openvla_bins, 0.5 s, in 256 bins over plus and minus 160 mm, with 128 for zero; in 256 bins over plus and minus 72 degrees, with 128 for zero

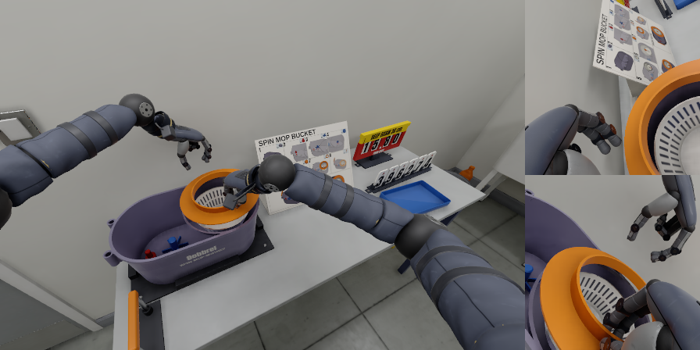R -74 80 597, -10 70 71, -69 -56 45, 0, tips 16 44 123, 24 57 126, 6 56 125, -10 43 56, -22 42 51. L -205 -41 669, 0 76 65, -71 45 -54, 46, tips 15 -16 125, 24 -77 125, 6 -77 126, -10 -41 66, -21 -39 59. Base. Camera 674, 0 -76 -65

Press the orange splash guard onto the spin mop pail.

127 133 130 129 126 130 0 128 128 128 128 128 128 128 128 128 128 128 128 128 128 128 128 136 134 128 128 128 122 128 128 128 128 128 128 128 128 128 128 128 128 128 128 128 128 128 128
